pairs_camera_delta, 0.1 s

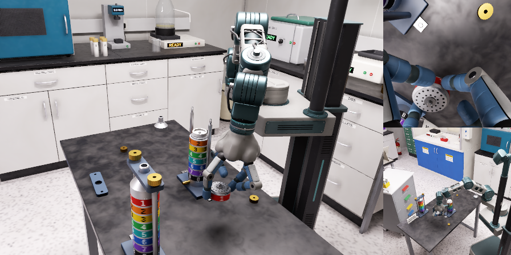R 100 154 806, -12 93 36, 50 37 -78, 47, tips 0 -33 128, 1 0 151, 0 33 127, -71 0 159. Base. Camera 573, 4 -91 -42

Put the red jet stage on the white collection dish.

position x=+25 y=-42 z=+27 rotation rx=+0.8 ry=+0.3 rz=-0.5 index index_x=-6 index_y=+0 index_z=-4 middle middle_x=+0 middle_y=+0 middle_z=+0 ring ring_x=+10 ring_y=+0 ring_z=+0 | base forward=+0 left=+0 turn_left=+0.0
